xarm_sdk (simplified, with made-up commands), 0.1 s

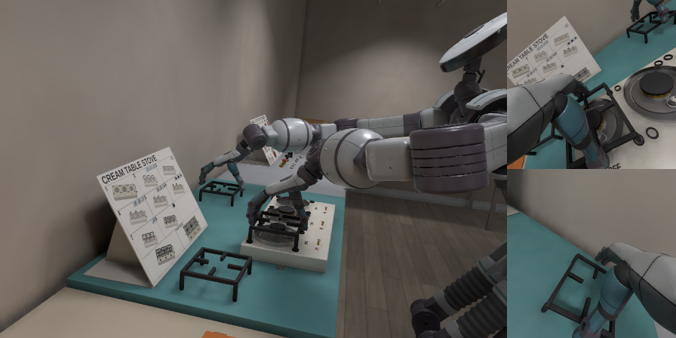R 958 -154 56, 1 0 -100, 100 0 1, 119, tips 22 -31 141, 30 147 143, 6 147 144. L 648 241 95, 1 0 -100, -100 0 -1, 119, tips 21 22 147, 30 -137 149, 6 -137 151. Base. Camera 480 1355 532, 22 -95 -24, -97 -24 8
right.set_servo_cartesian([957.6, -153.7, 56.4, 179.2, -0.2, 89.9])
right.set_gripper_position(850)
right.move_thumb(21.7, -30.8, 141.5)
right.move_index(30.0, 147.0, 142.8)
right.move_middle(5.7, 147.2, 143.6)
left.set_servo_cartesian([647.7, 241.3, 94.7, -179.3, 0.3, -90.0])
left.set_gripper_position(850)
left.move_thumb(21.1, 22.0, 146.9)
left.move_index(30.3, -137.1, 149.4)
left.move_middle(6.3, -136.6, 151.1)
base.move(0.0, 0.0, 0.0)

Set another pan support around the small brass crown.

right.set_servo_cartesian([956.9, -154.4, 50.4, 179.1, -0.2, 89.9])
right.move_thumb(21.7, -23.8, 146.5)
right.move_index(30.0, 138.0, 148.8)
right.move_middle(5.7, 140.2, 149.6)
left.set_servo_cartesian([647.8, 241.5, 93.9, -179.3, 0.3, -90.0])
left.move_thumb(19.5, -2.0, 151.9)
left.move_index(29.0, -115.2, 155.2)
left.move_middle(6.0, -124.7, 153.2)
